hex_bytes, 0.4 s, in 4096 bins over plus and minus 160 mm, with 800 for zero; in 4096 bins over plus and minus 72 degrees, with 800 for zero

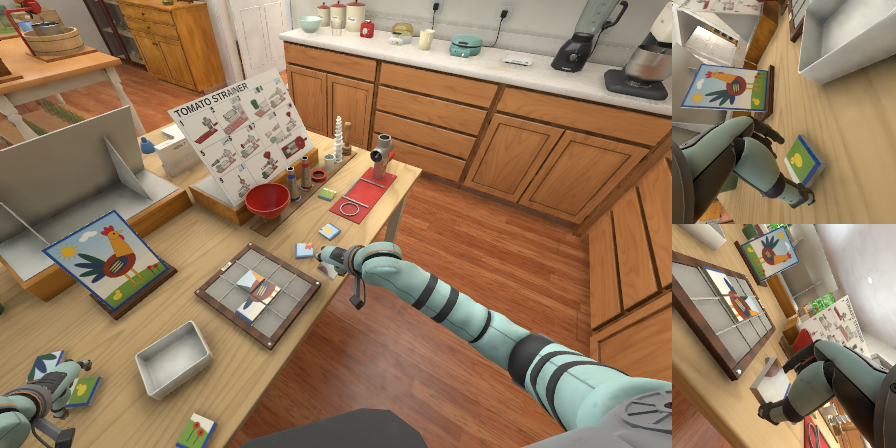R -8 568 397, -8 94 34, -84 -24 49, 32, tips 13 8 104, 12 67 105, 5 37 53. L -502 618 134, -32 95 -3, 8 0 -100, 47, tips 13 1 104, 12 -79 105, 5 -36 62. Base. Camera 645, 1 72 69, 100 -1 0

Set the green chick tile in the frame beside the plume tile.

800800800800800800CAF8008008008008008008008008008367FB89E80080080093C7FF7B380180084E801800800800800800800
